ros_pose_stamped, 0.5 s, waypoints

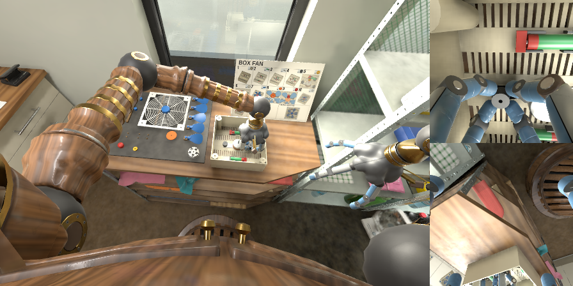R 366 -420 213, 9 15 -99, -25 96 12, 195, tips 0 -110 179, 109 0 179, 0 109 179, -109 0 179. L 554 -130 29, 0 -6 -100, -71 70 -4, 24, tips 0 22 178, 22 0 178, 1 -22 178, -21 -1 178. Base. Head 6 60. Camera 101 3 820, 49 5 -87, 10 -100 0
right_pose: {position: {x: 0.3659, y: -0.4200, z: 0.2125}, orientation: {x: -0.125, y: 0.988, z: 0.068, w: 0.052}}
right_gripper: {position: 0.1954}
right_thumb: {thumb_x: 0.0000, thumb_y: -0.1096, thumb_z: 0.1789}
right_index: {index_x: 0.1094, index_y: 0.0000, index_z: 0.1790}
right_middle: {middle_x: 0.0000, middle_y: 0.1095, middle_z: 0.1790}
right_ring: {ring_x: -0.1094, ring_y: 0.0000, ring_z: 0.1790}
left_pose: {position: {x: 0.5540, y: -0.1305, z: 0.0289}, orientation: {x: 0.384, y: -0.923, z: 0.027, w: 0.011}}
left_gripper: {position: 0.0240}
left_thumb: {thumb_x: 0.0000, thumb_y: 0.0216, thumb_z: 0.1777}
left_index: {index_x: 0.0220, index_y: 0.0001, index_z: 0.1782}
left_middle: {middle_x: 0.0007, middle_y: -0.0219, middle_z: 0.1780}
left_ring: {ring_x: -0.0215, ring_y: -0.0005, ring_z: 0.1775}
base: {forward: 0.0000, left: 0.0000, turn_left: 0.000}
head: {pan: 0.098, tilt: 1.050}

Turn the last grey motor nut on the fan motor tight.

right_pose: {position: {x: 0.3660, y: -0.4197, z: 0.2126}, orientation: {x: -0.125, y: 0.988, z: 0.067, w: 0.052}}
right_middle: {middle_x: 0.0001, middle_y: 0.1094, middle_z: 0.1790}
left_pose: {position: {x: 0.5538, y: -0.1305, z: 0.0418}, orientation: {x: 0.384, y: -0.923, z: 0.028, w: 0.011}}
left_gripper: {position: 0.0293}
left_thumb: {thumb_x: 0.0000, thumb_y: 0.0245, thumb_z: 0.1791}
left_index: {index_x: 0.0244, index_y: 0.0001, index_z: 0.1792}
left_middle: {middle_x: -0.0003, middle_y: -0.0244, middle_z: 0.1789}
left_ring: {ring_x: -0.0242, ring_y: 0.0005, ring_z: 0.1785}
base: {forward: 0.0000, left: -0.0002, turn_left: 0.000}
head: {pan: 0.096, tilt: 1.050}
